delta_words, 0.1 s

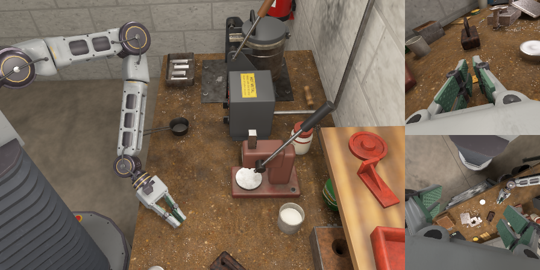R -490 351 344, 0 100 0, 72 0 69, 112. L -138 956 471, 67 40 -62, -67 -2 -74, 13. Camera 1018, -5 76 65, 100 6 0

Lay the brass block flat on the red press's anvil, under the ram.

R right 0 tipaway 0 L right 1 up 2 away 1 ccw 1 close 6
